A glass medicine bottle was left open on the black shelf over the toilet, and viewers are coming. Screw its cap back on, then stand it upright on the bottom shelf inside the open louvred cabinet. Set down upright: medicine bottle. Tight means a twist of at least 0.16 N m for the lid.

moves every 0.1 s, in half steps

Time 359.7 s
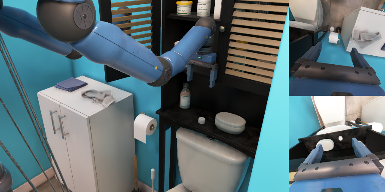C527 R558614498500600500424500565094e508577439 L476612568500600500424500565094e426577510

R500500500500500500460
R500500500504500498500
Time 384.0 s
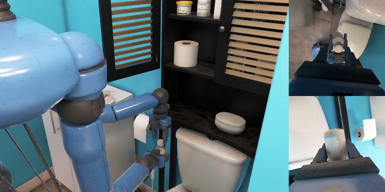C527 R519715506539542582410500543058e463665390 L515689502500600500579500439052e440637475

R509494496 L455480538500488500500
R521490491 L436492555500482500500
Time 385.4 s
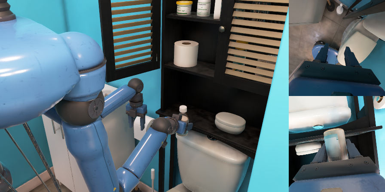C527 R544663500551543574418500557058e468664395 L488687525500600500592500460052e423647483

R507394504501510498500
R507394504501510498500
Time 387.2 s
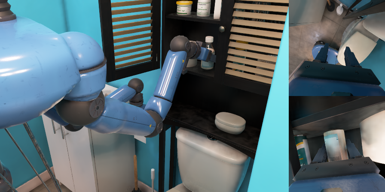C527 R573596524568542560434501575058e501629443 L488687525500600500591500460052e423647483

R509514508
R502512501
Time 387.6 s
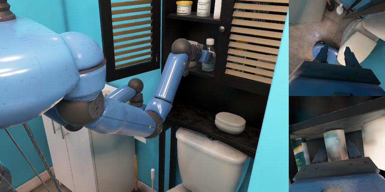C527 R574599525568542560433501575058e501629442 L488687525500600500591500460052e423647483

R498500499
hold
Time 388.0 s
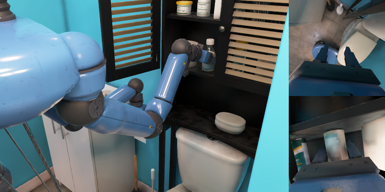C527 R574599525568542560433500575058e501629442 L488687525500600500591500460052e423647483

hold
R497498498
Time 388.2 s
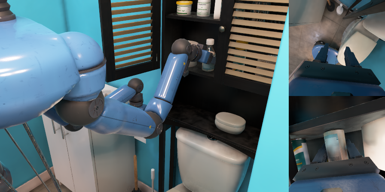C527 R574599525568542560433500575058e501629442 L488687525500600500591500460052e423647483

hold
hold
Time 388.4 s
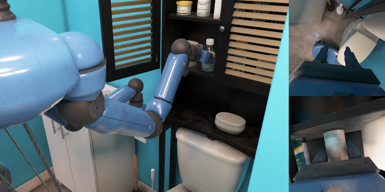C527 R574599525568542560433500575058e501630442 L488687525500600500591500460052e423647483

R498500499500500500513
hold
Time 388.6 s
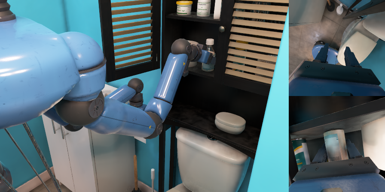C527 R574599525568542560433500575058e501630442 L488687525500600500591500460052e423647483

hold
hold
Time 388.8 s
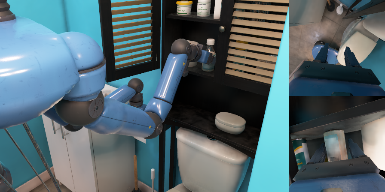C527 R574599525568542560433500575071e501630442 L488687525500600500591500460052e423647483

hold
R494498494
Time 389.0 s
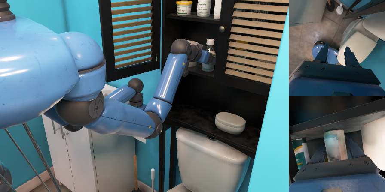C527 R574599524568542560433500575071e501630442 L488687525500600500591500460052e423647483

R485498486
R469498473
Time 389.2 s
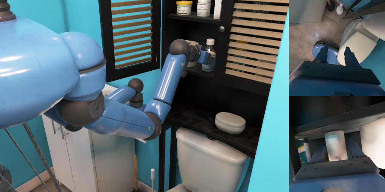C527 R572599523568542560433500575071e500631442 L488687525500600500591500460052e423647483

R456496460
R444496449
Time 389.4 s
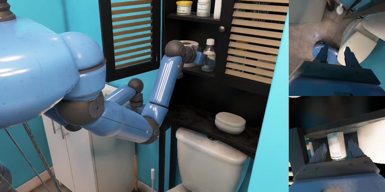C527 R566598518568542560433500575071e498634440 L488687525500600500591500460052e423647483

R435496441
R435496444
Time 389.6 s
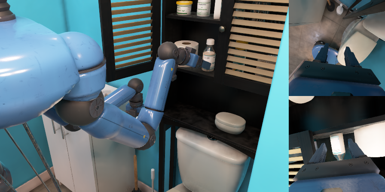C527 R558598511568542560433500575071e495638438 L488687525500600500591500460052e423647483

R445498452
R461498463
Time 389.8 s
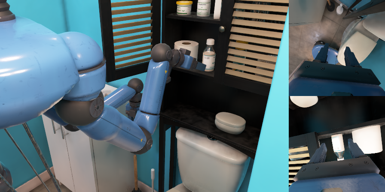C527 R553598506568542560433500575071e492641436 L488687525500600500591500460052e423647483

R476498477
R488500488
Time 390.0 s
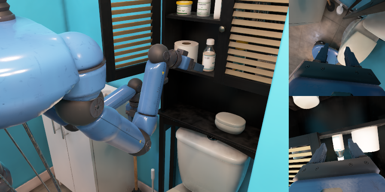C527 R551597504568542560433500575071e491642435 L488687525500600500591500460052e423647483

hold
hold
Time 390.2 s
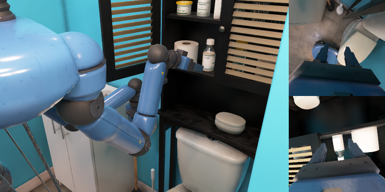C527 R551598504568542560433500575071e491643435 L488687525500600500591500460052e423647483

hold
hold
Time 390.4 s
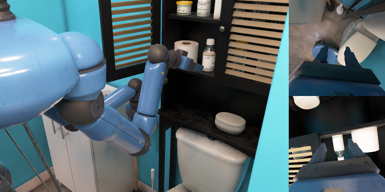C527 R551598504568542560433500575071e491643435 L488687525500600500591500460052e423647483

R500498500
hold
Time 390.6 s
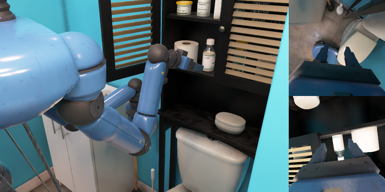C527 R551598504568542560433500575071e491642435 L488687525500600500591500460052e423647483

hold
hold
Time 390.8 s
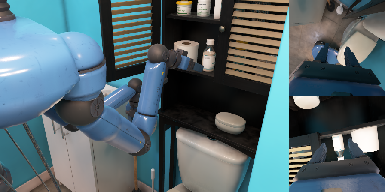C527 R551598504568542560433500575071e491642435 L488687525500600500591500460052e423647483

done
